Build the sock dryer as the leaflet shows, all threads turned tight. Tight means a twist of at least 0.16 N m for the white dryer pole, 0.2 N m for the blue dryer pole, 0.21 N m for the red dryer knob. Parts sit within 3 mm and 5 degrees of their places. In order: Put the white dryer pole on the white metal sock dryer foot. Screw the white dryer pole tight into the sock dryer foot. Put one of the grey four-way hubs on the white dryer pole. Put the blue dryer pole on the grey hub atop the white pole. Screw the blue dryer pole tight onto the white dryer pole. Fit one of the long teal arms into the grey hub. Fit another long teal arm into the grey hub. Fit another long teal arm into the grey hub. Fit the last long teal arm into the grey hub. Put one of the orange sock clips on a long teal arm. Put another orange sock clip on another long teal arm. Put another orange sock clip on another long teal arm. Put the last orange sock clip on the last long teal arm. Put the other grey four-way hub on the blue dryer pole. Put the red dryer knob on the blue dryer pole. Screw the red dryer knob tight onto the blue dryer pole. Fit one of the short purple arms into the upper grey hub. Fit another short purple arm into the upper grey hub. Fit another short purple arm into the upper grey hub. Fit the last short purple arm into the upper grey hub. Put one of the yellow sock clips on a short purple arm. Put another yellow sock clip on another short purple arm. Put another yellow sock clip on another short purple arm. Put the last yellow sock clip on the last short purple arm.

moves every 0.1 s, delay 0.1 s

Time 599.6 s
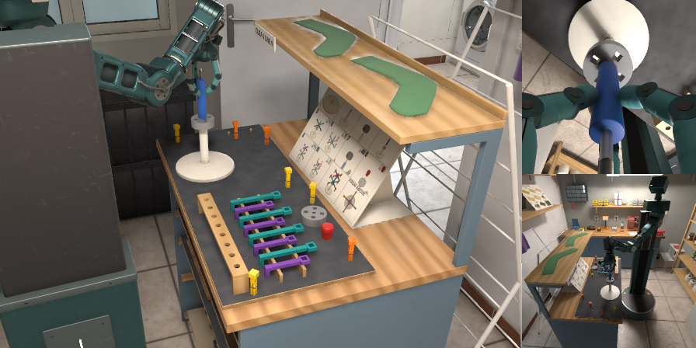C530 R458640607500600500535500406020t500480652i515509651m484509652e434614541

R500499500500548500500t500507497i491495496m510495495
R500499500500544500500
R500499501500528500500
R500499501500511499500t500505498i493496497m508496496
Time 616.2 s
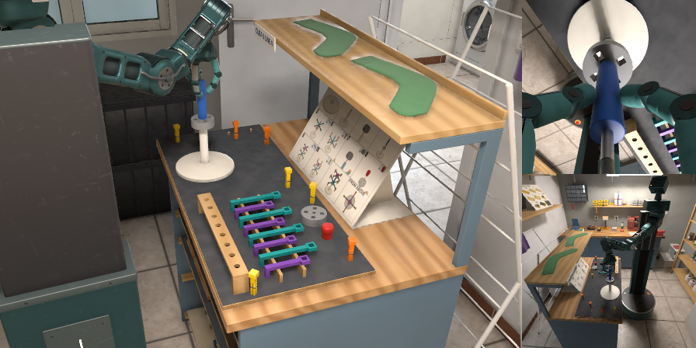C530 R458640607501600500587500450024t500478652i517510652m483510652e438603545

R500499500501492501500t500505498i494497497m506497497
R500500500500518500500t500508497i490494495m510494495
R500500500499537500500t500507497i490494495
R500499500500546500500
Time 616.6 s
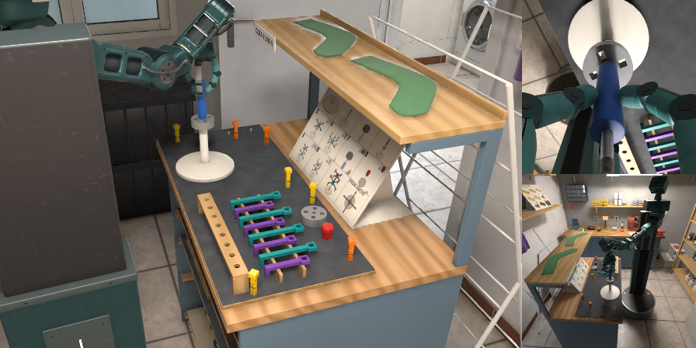C530 R458640607500600500577500436020t500480652i516509651m485509652e437606544

R500499500500548500500
R500499500500548500500
R500499500500548500500
R500499500500548500500
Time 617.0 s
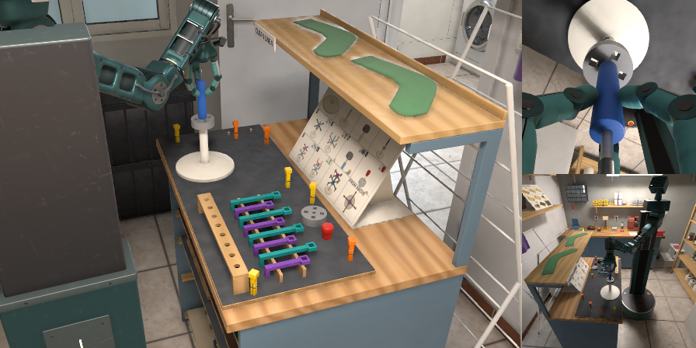C530 R458640607500600500518500402020t500480652i515509651m484509652e432616541

R500499500500545500500t500505498i494496497m507496497
R500499500501529499500t500502499i498499499m502499499
R500499500500509499500t500499500i501500500m499500500
R500500500500483500500
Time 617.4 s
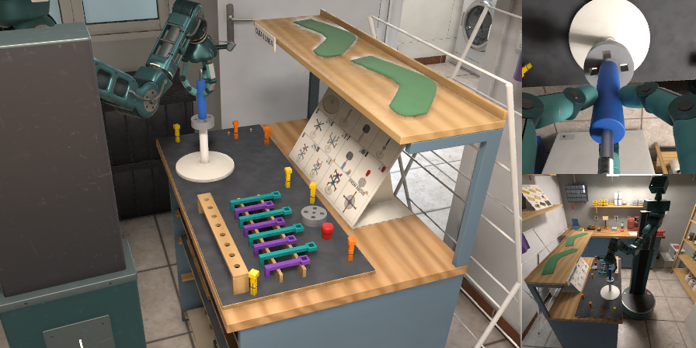C530 R458640607500600501475501403022t500479652i516509652m483510652e428619541

R501500500500463500500t500499500
R501500500500454500500
R500500500500452500500
R500500500500451500500
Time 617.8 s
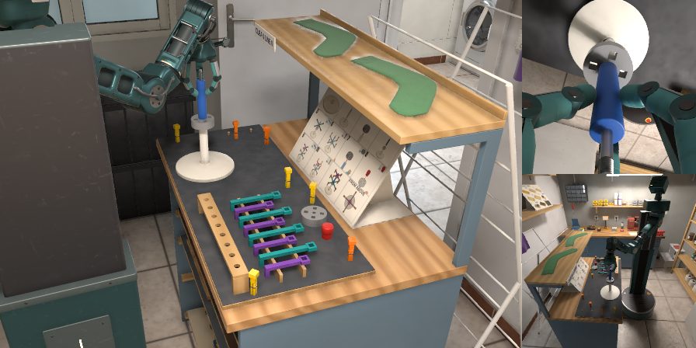C530 R458640607500600500535500406024t500478652i517510652m483510652e433614541

R500500500500452500500
R500500500500452500500
R500500500500456500500t500501501i501501501m502499501
R500499500500471500500t500503501
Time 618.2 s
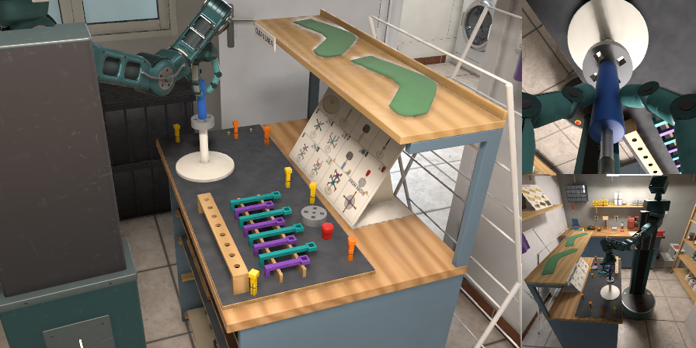C530 R458640607500600500583500444024t500478652i517510652m483510652e437606544

R499499500500492500500t500500499i499500500m501499500
R500500500500517500500t500503498i494497497m505497496
R500501500500537500500m506497496
R500500500500546500500m504497497
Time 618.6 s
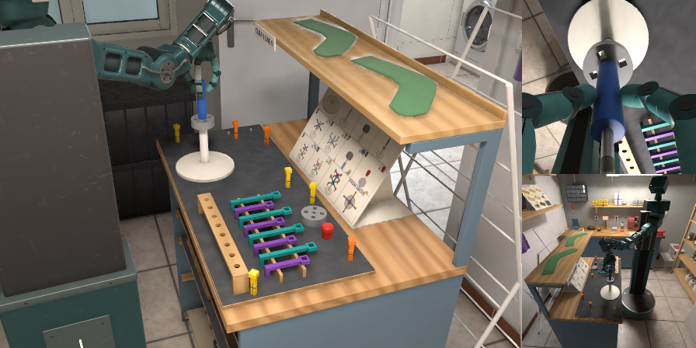C530 R458640607500600500582500443022t500479652i516509652m484509652e438603545

R500499500500548500500t500503499m505497498
R500500500500548500500t500504498i495497497m506496497
R499500500501548500500t500505498i494496497m507496496
R499499500501548500500t500506498i493496497m509495496
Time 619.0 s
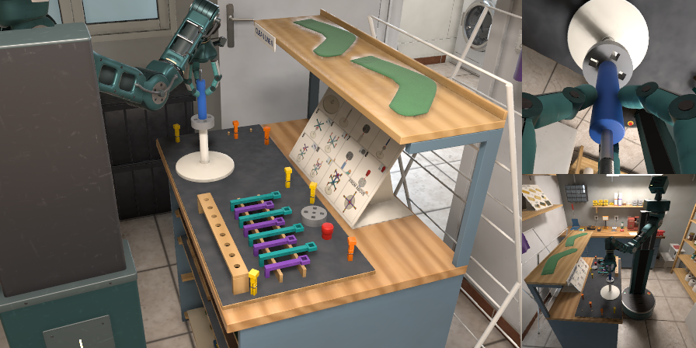C530 R458640607500600500518500402021t500480651i515509651m484509652e432616541

R500499500500545500500t500506497i492495496m509494495
R500499501500528500500
R500499501500511500500t500505498i494496497m508495496
Rt500504499i495497498m506496497
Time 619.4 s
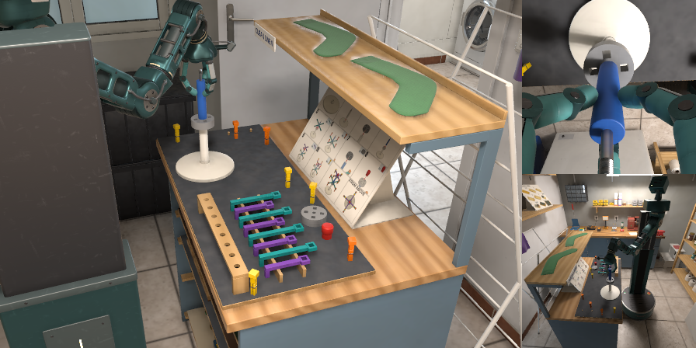C530 R458640607500600501475501403020t500480651i515509651m484509652e428619541

Ri493496497m508495496
Ri495497497m506496497
Rt500501499i498499499m502499499
R500499500500497500500t500499500i501500500m499500500
R501500500500481500500
